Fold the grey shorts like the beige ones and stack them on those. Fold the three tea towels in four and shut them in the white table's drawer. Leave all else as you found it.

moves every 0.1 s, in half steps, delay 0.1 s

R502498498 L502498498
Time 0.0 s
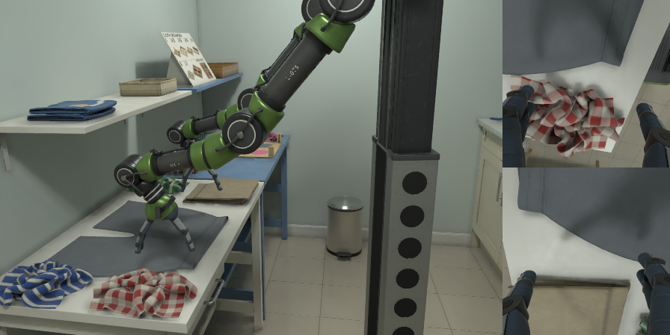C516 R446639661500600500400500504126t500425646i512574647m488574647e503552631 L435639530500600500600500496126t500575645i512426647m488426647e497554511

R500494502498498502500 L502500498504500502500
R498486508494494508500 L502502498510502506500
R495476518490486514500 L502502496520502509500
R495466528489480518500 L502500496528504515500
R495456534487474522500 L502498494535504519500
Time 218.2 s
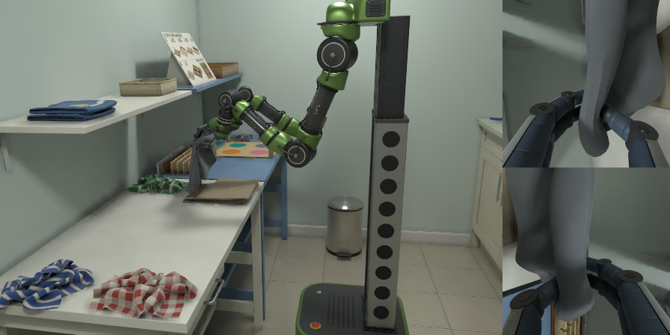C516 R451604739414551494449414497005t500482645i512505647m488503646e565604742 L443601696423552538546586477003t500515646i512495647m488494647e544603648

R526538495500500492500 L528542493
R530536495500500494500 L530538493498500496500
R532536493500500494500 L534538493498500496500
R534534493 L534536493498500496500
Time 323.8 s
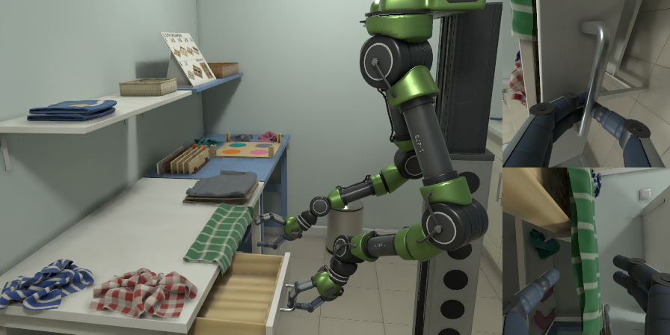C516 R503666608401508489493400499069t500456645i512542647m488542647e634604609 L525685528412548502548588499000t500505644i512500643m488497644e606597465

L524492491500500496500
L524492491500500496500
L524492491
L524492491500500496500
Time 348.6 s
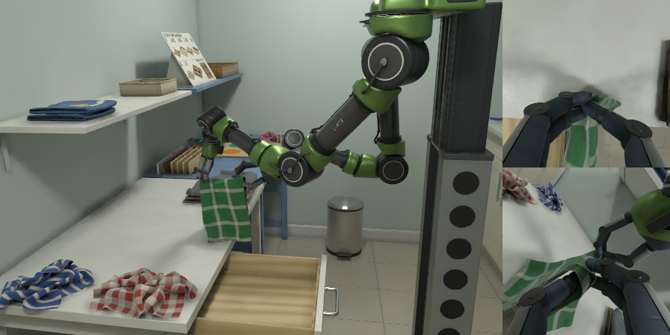C516 R484612607404526490473423558000t500495642i512507644m488506644e615608609 L456612613471596506521500598000t500504641i512495644m488494644e533585541

R504476498488502496500 L502476498
L500488498500500502500
hold
hold
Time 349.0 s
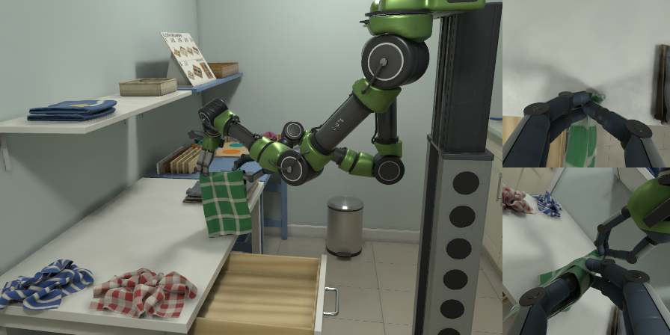C516 R484608607404528490472428564000t500495642i512507644m488506644e613608609 L456608613470595506521500598000t500504641i512495644m488494644e533585542

L502498498
hold
hold
hold
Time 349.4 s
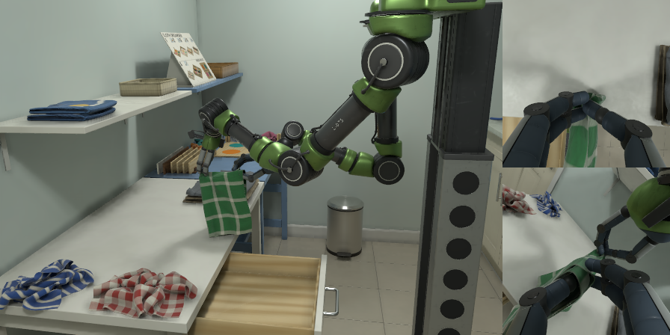C516 R484608607404527490473428564000t500495642i512507644m488506644e613608609 L456608613470595506521500598000t500504641i512495644m488494644e533585542

hold
hold
hold
B500501500
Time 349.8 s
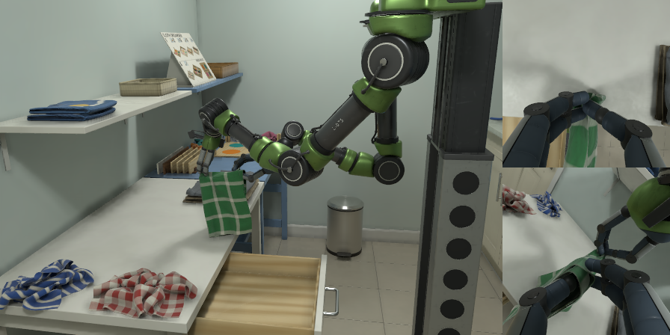C516 R484608607404527490473428564000t500495642i512507644m488506644e613608609 L456608613470595506521500598000t500504641i512495644m488494644e533585542

B500509500
B501522500
B502537499
B502548499
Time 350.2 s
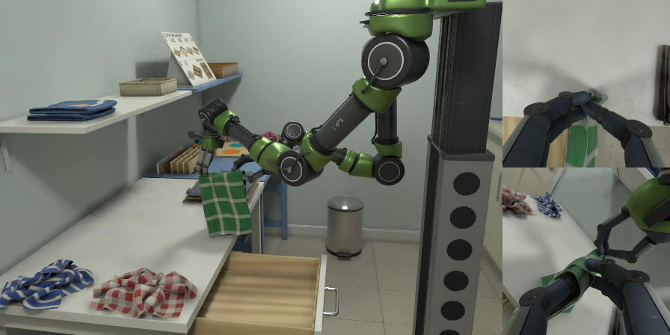C516 R483608603404527490473429565000t500495642i512507644m488506644e611608601 L455608608470595505521501598000t500504641i512495644m488494644e531585533

B502556500
B503560500
B503560499
B503555499
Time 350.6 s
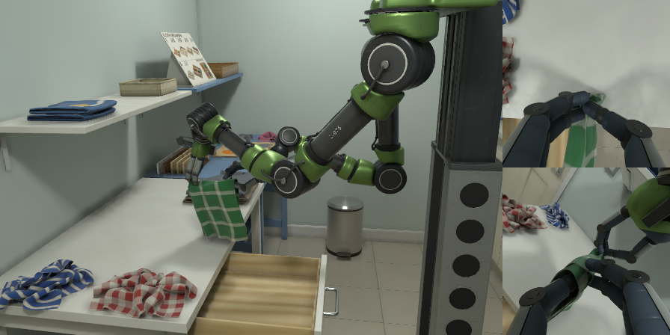C516 R477608577404527490473428564000t500495642i512507644m488506644e605608577 L448608583470595506521500598000t500504641i512495644m488494644e525585509

B502546500
B501535500
B501521500
hold
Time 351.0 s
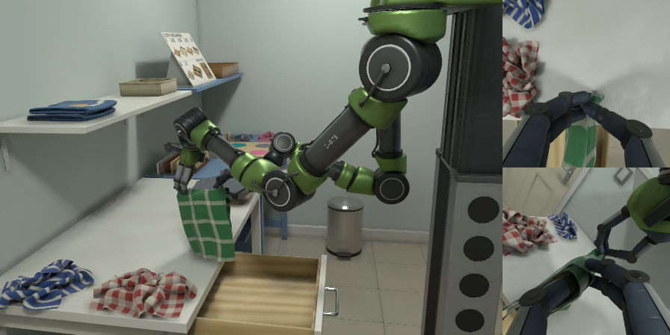C516 R472608559404528490473428564000t500495642i512507644m488506644e602608561 L444608565470595507521500598000t500504641i512495644m488494644e521585494

hold
B500500500
hold
hold
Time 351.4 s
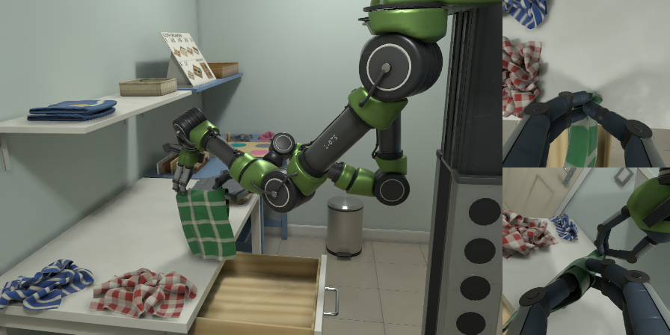C516 R473608560404527490473429565000t500495642i512507644m488506644e601608561 L444608566470595506521501598000t500504641i512495644m488494644e521585494

R507496480498500500500 L507496480
R517496473496500498500 L517496473
R533496463492500496500 L531496463
R543496453490500494500 L541496453
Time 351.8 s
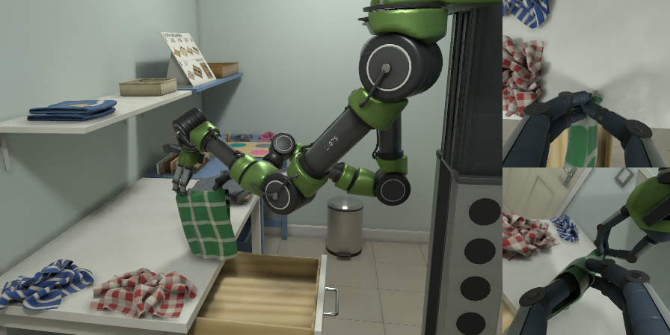C516 R474608556405528490472430565000t500495642i512507644m488506644e604608561 L445608562470595506521500598000t500504641i512495644m488494644e522587491

R548496445488502492500 L546494445
R548494439486502492500 L548494439
R548494437486502492500 L548494437
R548496439486500492500 L546496437
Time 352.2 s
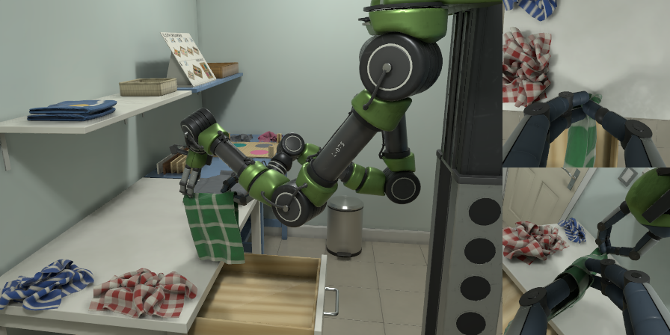C516 R481608548406531489470436571000t500495642i512507644m488506644e611607562 L453607554469595506521500598000t500504641i512495644m488494644e529594485

R546498439486500492500 L546498439
R544502439488500494500m500485493 L544502437
R542506435490500494500 L540506437500500498500
R540510433490500494500 L536510433498500496500
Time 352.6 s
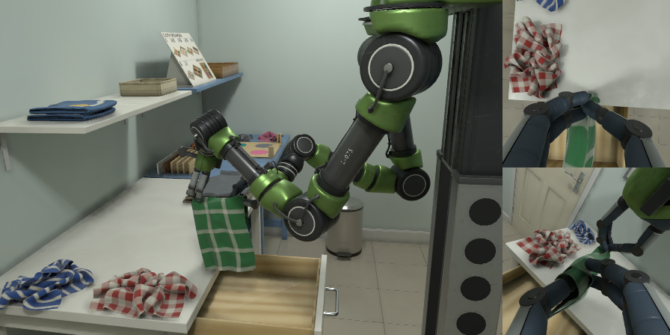C516 R489608537407534487468443576000t500495642i512507644m488506644e617605565 L460607543470595506521500598000t500504641i512495644m488494644e535599478

R538514433490500494500 L534514433
R536514433490500494500 L534516433498500496500
R536516433490500494500 L534516433
R536516433490500494500 L536516433500500496500
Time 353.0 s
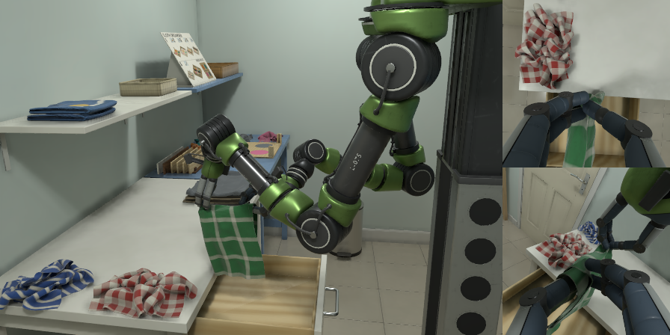C516 R495610526408536485467448579000t500495642i512507644m488506644e620604572 L466610532471596506521500598000t500504641i512495644m488494644e541603472

R536516433490500494500 L534516431
R536514433492500494500 L534516433500500496500
R534516435490500492500 L534516433498498496500
R532518435490500492500 L532520435498500496500
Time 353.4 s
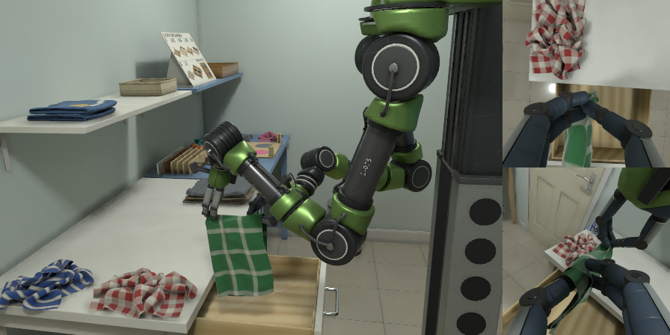C516 R500613515409539484466454582000t500495642i512507644m488506644e619604578 L472613521473596506521500598000t500504641i512495644m488494644e548606465

R524530439488500492500 L522532439
R514542444488502490500 L512542444500500498500
R506550448486502488500 L504552448500500498500
R503552450486502488500 L503554450
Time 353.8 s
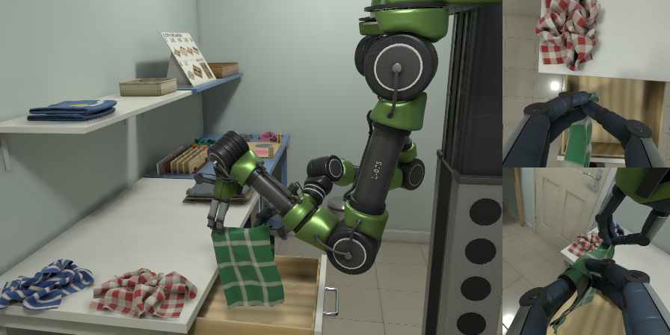C516 R504619505411542482464461585000t500495642i512507644m488506644e615604580 L475618511475597505521500598000t500504641i512495644m488494644e555608460

R503546458488502488500 L501546456498500498500
R503536468492502492500 L503534466
R503520480 L503520480
R504510490498500498500
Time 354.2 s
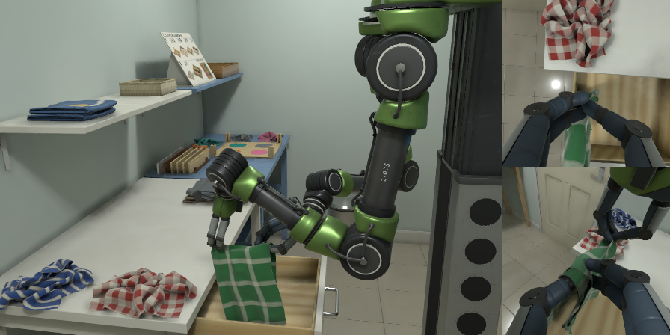C516 R504626498413546480464469588000t500495642i512507644m488506644e611605579 L475626504476597505521500598000t500504641i512495644m488494644e559608458

R504502498
hold
hold
hold
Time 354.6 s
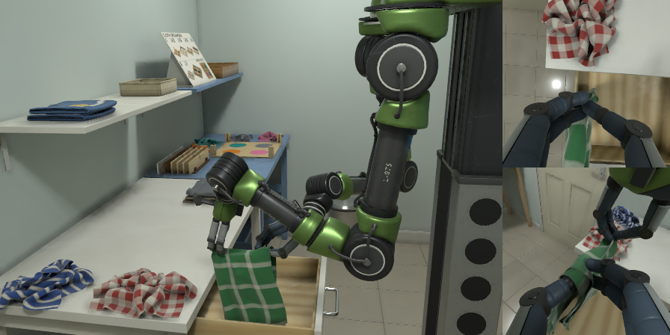C516 R504627497414546480463470588000t500495642i512507644m488506644e611605579 L475627503476597505521501598000t500504641i512495644m488494644e560608458

hold
hold
hold
hold
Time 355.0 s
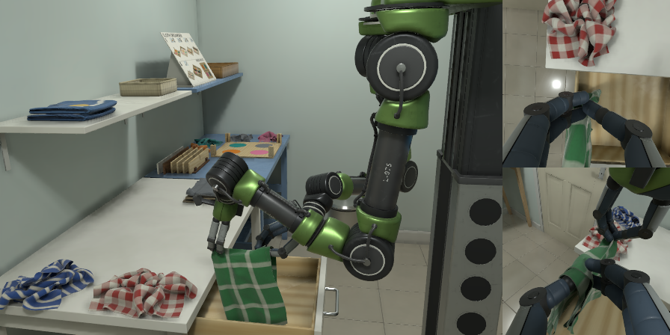C516 R504627497414546480463470588000t500495642i512507644m488506644e611605579 L475627503476597505521501598000t500504641i512495644m488494644e559608458

hold
hold
hold
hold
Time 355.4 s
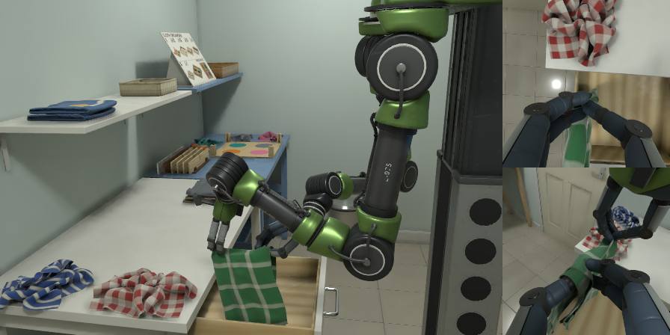C516 R504627497414546480463470588000t500495642i512507644m488506644e611605579 L475627503476597505521501598000t500504641i512495644m488494644e559608458

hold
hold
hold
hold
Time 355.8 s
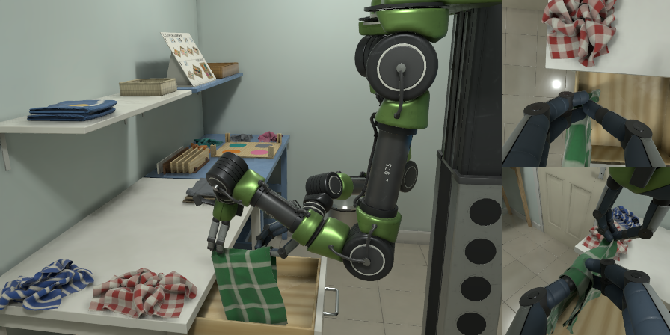C516 R504627497414546480463470588000t500495642i512507644m488506644e611605579 L475627503476597505521501598000t500504641i512495644m488494644e559608458

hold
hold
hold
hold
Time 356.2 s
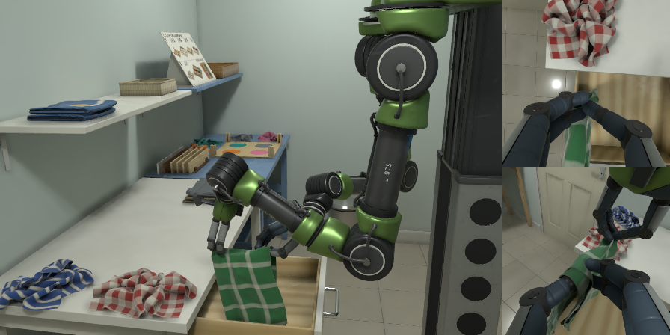C516 R504627497414546480463470588000t500495642i512507644m488506644e611605579 L475627503476597505521501598000t500504641i512495644m488494644e559608458

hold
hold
R504506500500500498500 L502508502
R504516500 L502516502
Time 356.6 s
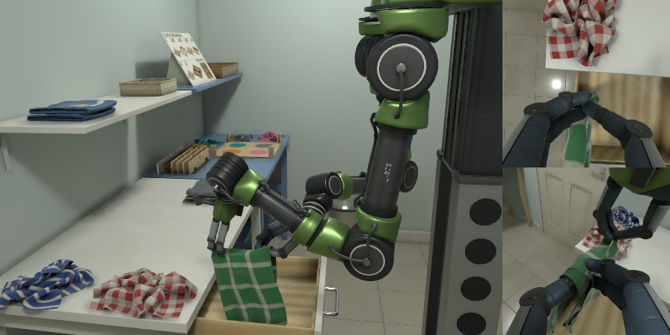C516 R504627497414547480463470588000t500495642i512507644m488506644e611605579 L475627503476597505521501598000t500504641i512495644m488494644e560608458

R506526504500500496500 L504528506500498498500
R508532512500500494500 L504534512
R511530524500502494500 L507532524496498498500
R511524536498502494500 L509524536494500500500
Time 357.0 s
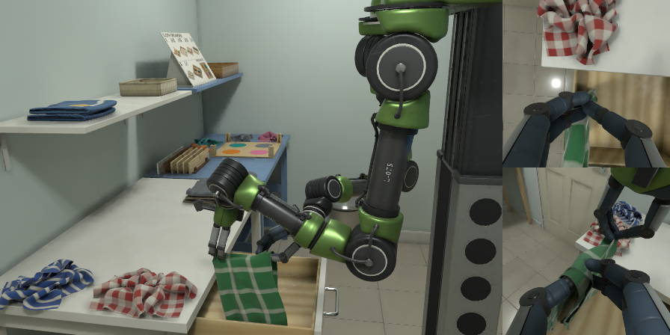C516 R505632499415549480463471588000t500495642i512507645m488506645e613605580 L476632505477597504520501598000t500504641i512495644m488494644e561608458

R513518542496504494500 L511518544490500500500
R513516546496504494500 L513514548490500500500
R513514546498504494500t500517491 L513516548490500498500
R513516546498504494500 L511516548490500500500
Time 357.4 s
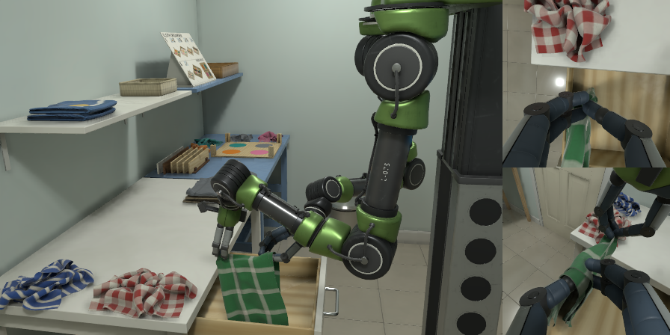C516 R506635506416552481464474589000t500495642i512507645m488506645e619603580 L478635512478597498520507598000t500504641i512495644m488494644e560608459

R513520544498506494500 L511520544490500500500
R513524540498506494500 L511522542490500500500
R513528538498508494500t500517490 L511528540490500498500
R511530536498508494500 L511530538490500500500
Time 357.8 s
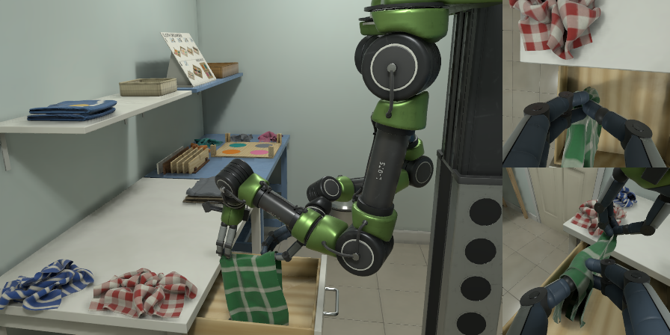C516 R508639514418554483466477591000t500495642i512507645m488506645e624601580 L479639520478597492520513597000t500504641i512495644m488494644e557608462

R511532536498508494500 L511532538490500500500
R511532536498508494500 L511532536490500500500
R513532536498508494500 L511532536490500500500
R513532536498508494500 L509532538490500500500
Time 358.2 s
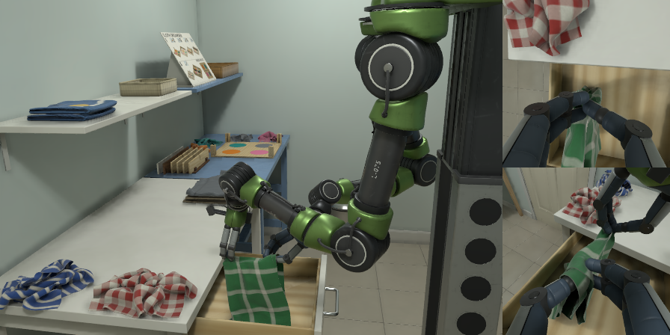C516 R510645520419557486469479593000t500495642i512507645m488506645e628600579 L481645526478597486520519596000t500504641i512495644m488494644e556607465

R513534534498508494500 L509532538490498500500
R511534534498508494500 L509534536490498500500
R511534534498508494500 L511534536490500500500
R511534534496508494500 L509534534490500500500
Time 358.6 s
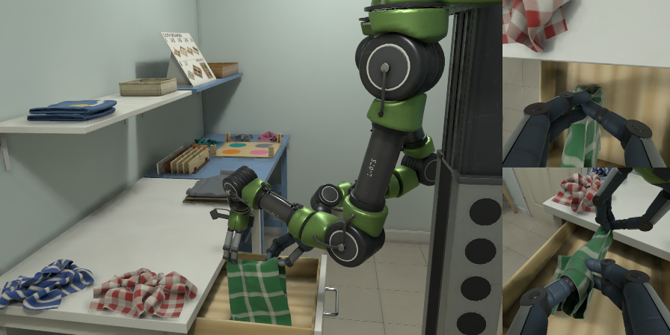C516 R511651526420559489473481594000t500495642i512507645m488506645e631599576 L482651532478595479519525595000t500504641i512495644m488494644e554606469

R511536534 L511536534490500500500
R511536532496506496500 L511536534492500500500
R511534532498508496500 L509534534492500500500
R511534532498508494500 L509534534492498500500
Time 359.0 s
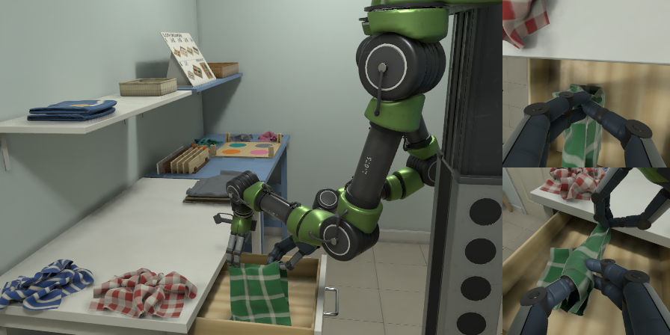C516 R513657532421561491476484596000t500495642i512507645m488506645e634598572 L484657538479594474520531593000t500504641i512495644m488494644e552605473

R511534534498508494500 L509534534492498500500
R511534534496508494500 L511536534492500500500
R511534534496508494500 L509534534492500500500
R511534532498508494500 L509534534490500500500
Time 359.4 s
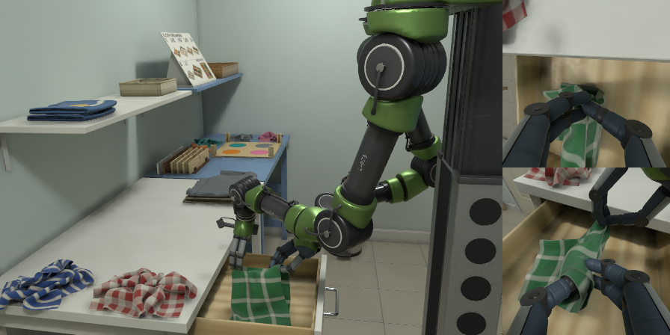C516 R514663538423564493480487597000t500495642i512507645m488506645e635598567 L485664544479593469519535592000t500504641i512495644m488494644e549603479

R511534532498508494500 L509532536492500500500
R511534534498506494500 L511534536492500502500
R511532534496506494500 L509534536492500502500
R511532536496508494500 L511532536492500502500
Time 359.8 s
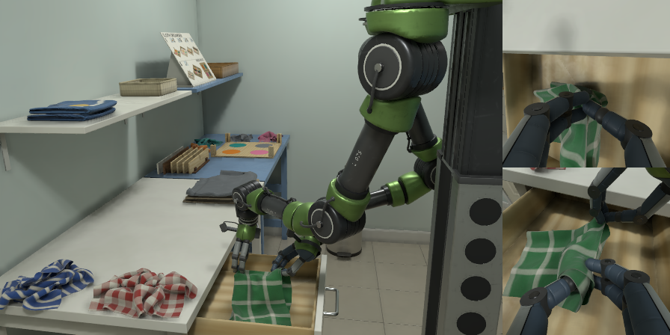C516 R516669544425566495484489598000t500495642i512507645m488506645e635598561 L487670550479591463519541589000t500504642i512495644m488494644e546600486

R511532534496508494500 L509532536492500502500
R511532536496508492500 L509532536492500502500
R511532536496506492500 L509532538490500502500
R511530536496506494500 L509532538490500502500
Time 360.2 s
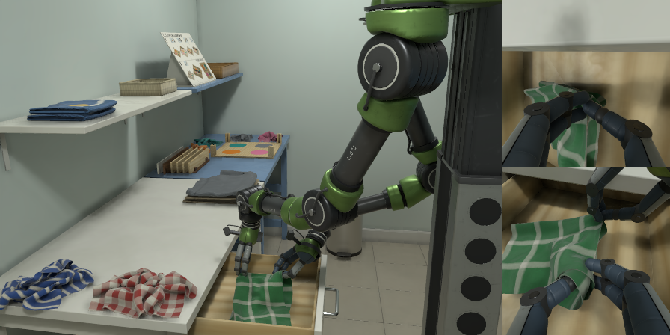C516 R517675550427569496488492599000t500495642i512507645m488506645e632599555 L488675556478588458518546587000t500504642i512495644m488494644e543596494

R511530536498504494500 L509530540490500502500
R511528536498504494500 L509528538490500502500
R509524532500502494500 L509522534492500502500
R509518524 L507516526494500502500
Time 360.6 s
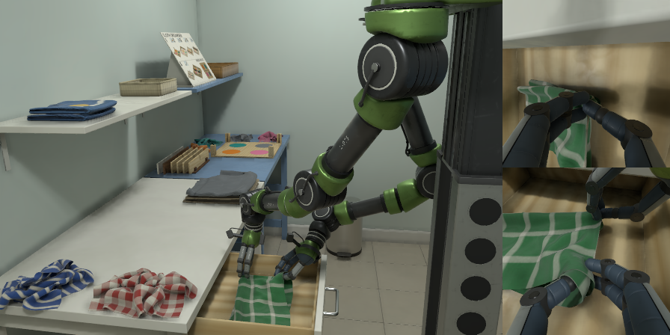C516 R518680556430571497490494599000t500495642i512507645m488506645e628600549 L490680563477585453517552584000t500504642i512495644m488494644e539587507

R506510514500500496500
R504504506 L502502506
hold
hold
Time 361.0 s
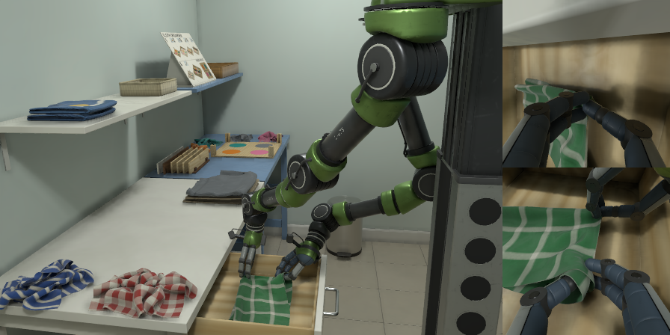C516 R519682559431572497490495599000t500495642i512507645m488506645e626601548 L490682565476584451517553583000t500504642i512495644m488494644e537581512

R502498498
hold
R502498500t500515492i500486494m500487494
Rt500505498i500495498m500495498
R502500502t500490503i500507501m500508501
R500502504t500485504i500511502m500512502 L500500496
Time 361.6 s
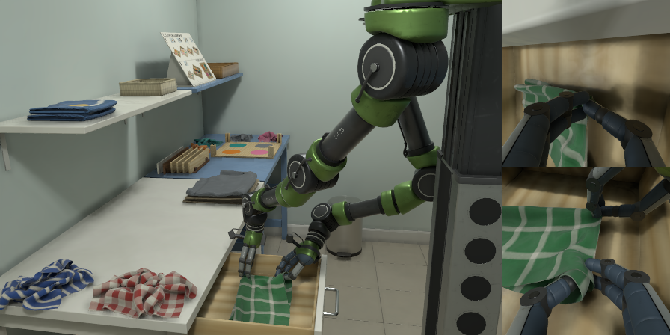C516 R519682559431572497490495599000t500494642i512508645m488508645e626601548 L490682565476584452517553583000t500504642i512495644m488494644e537581512

R500502504t500484504i500513502m500513502 L500502496
R500502504t500489502i500510501m500510501
R504500500t500495500i500505500m500505500 L502502498
R510496494
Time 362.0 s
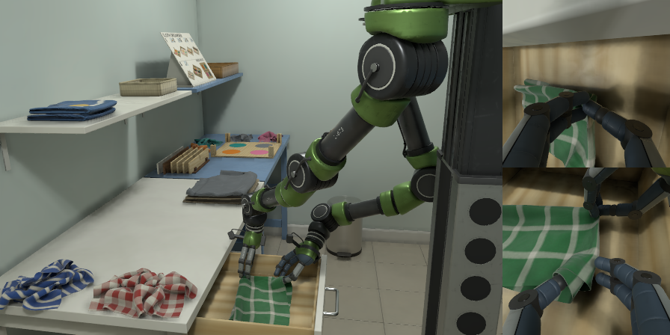C516 R519682560431572497490495599025t500478646i512520647m488521647e625601547 L490682565476584452517553583000t500504642i512495644m488494644e536581513

R516492488 L502502498
R522488483
R525486479 L502502498
R527484477
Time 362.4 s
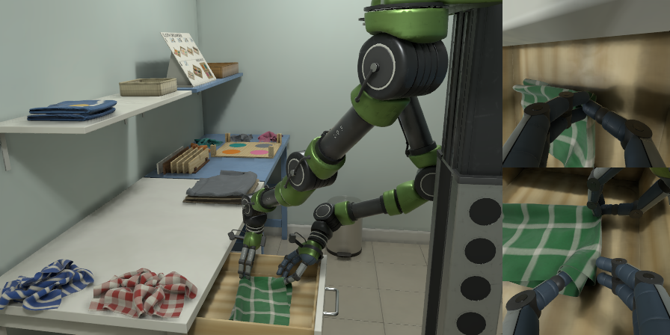C516 R522681558431572497490495599026t500478645i512521646m488521647e629600547 L490683565476584452517553583000t500504642i512495644m488494644e536580514

R529484477
R529482477 L502502498
R531482475
R531482475 L500500498
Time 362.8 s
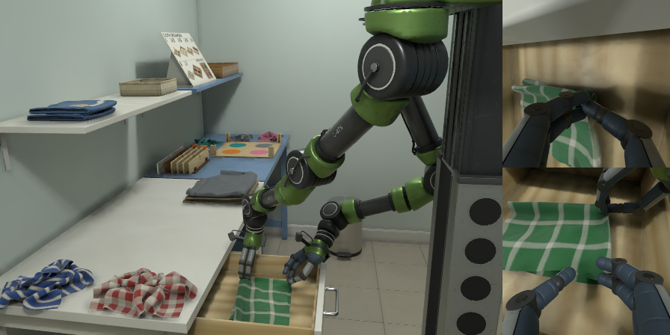C516 R527678554431572497490495599026t500478645i512521646m488521647e635597546 L490683565476584452517553583000t500504642i512495644m488494644e535579515

R525480479 Lt500486492i500511495m500511495
R516472488 Lt500496498i500503499m500503499
R506466494 Lt500510503i500490502m500491502
R502458496 Lt500515504i500486503m500487503
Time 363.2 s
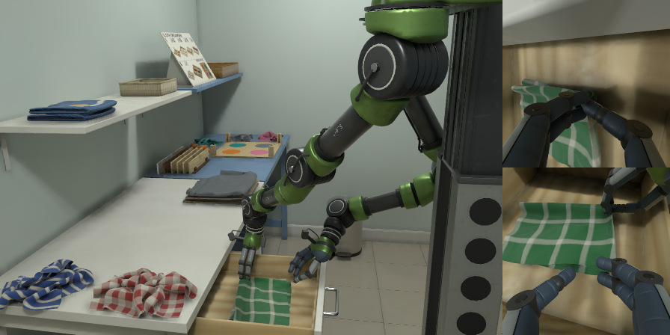C516 R530674552431572497490495599026t500478645i512521646m488521647e640594547 L490683565476584452517553583000t500506642i512493644m488493644e535578515

R502454498 Lt500517504i500485503m500486503
R502450498 Li500490502m500490502
R502446498 L502492498i500495500
R502444498 L502478498t500502500m500498500
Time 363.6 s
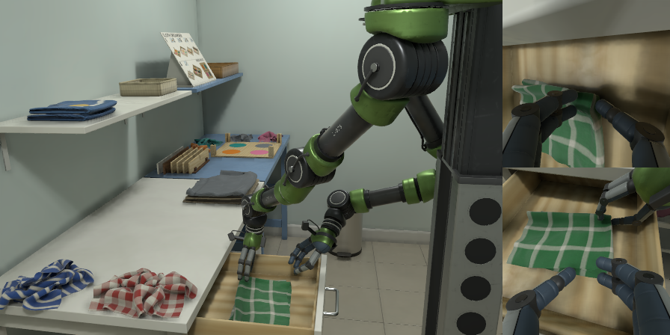C516 R530666551431572497490495599026t500478645i512521646m488521647e643592546 L490683565476584451517553583026t500522646i512479647m488479647e535579515

R500440498 L502458498
R502438498 L502434498
R502434498 L502414498
R502432498 L502396498
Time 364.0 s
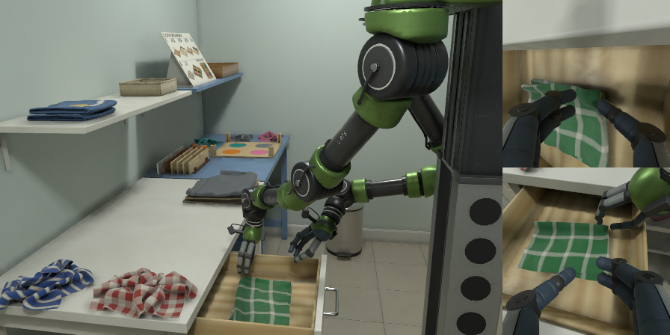C516 R530656551431572497490495599026t500478645i512521646m488521647e645590545 L490674565476584452517552583027t500523646i512479647m488479647e540587506

R500430498 L502386498
R500432498 L500382498
R500436498 L500386498
R500442498 L500394498
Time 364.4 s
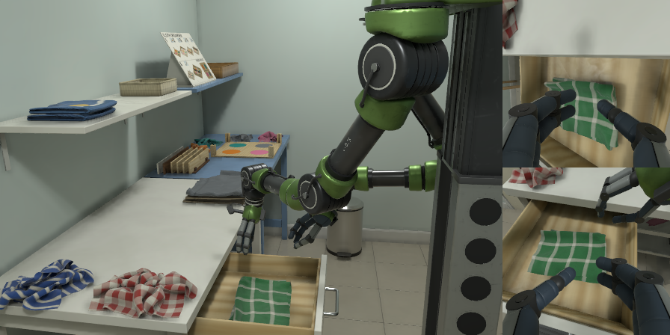C516 R530644551431572497490495599026t500478645i512521646m488521647e648588545 L490655565476584452517552584027t500523646i512479647m488479647e543591502

R502458498 L502418496
R502476498 L502452496
R502490498
hold
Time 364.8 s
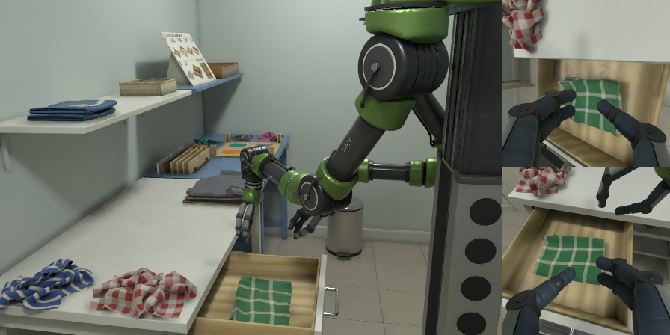C516 R530639551431572497490495599026t500478645i512521646m488521647e648588544 L490645565476584452517553583027t500523646i512479647m488479647e543592502

hold
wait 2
R496496498500504500500t500498500i500502500m500502500 L494494484504496500500t500501500i500498500m500498500
R488494496498506498500 L485490468506492500500
R478490497496510498500 L474484443512486500500
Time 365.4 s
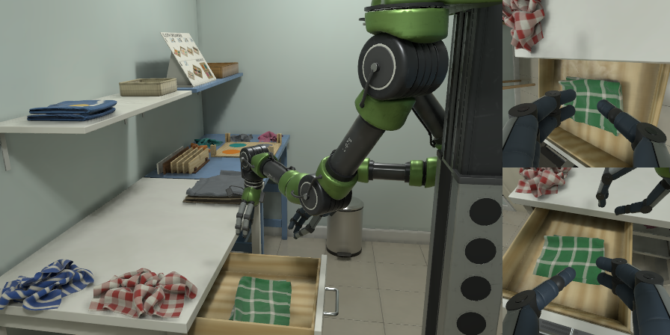C516 R530639552431572497491495599028t500477645i512522646m488522647e648588546 L489644564477585452516552584028t500523646i512478647m488478647e543593500

R472488497494512496500 L466478427514480500500
R466486497494514496500 L459474415516476500500
R466486497494514496500 L457472411518476499500
R464486497494514496500 L457474411518476499500
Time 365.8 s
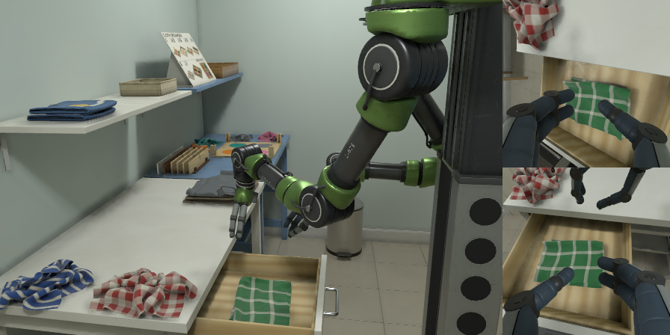C516 R525637551433574499497498600030t500476645i512523646m488523647e646591551 L484641552482589457506545589030t500524646i512477647m488477647e543598490

R466486497492514496500 L457474409518476499500
R464486497492514496500 L457476411516476500500
R462488497492516496500 L455478411516474500500
R450490493492518494500 L453488413518474499500
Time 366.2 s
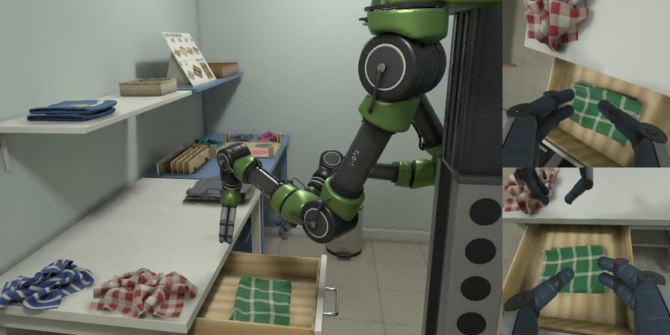C516 R518635551435576502506503600030t500476645i512523646m488523647e641595556 L476637537488593465494535594030t500524646i512477647m488477647e543601480

R438492488490520494500 L447498414518472499500
R427494484490522492500 L445506416520474499500
R425494484488522492500 L444510418520472499500
R423494484488522492500 L444510418520472501500
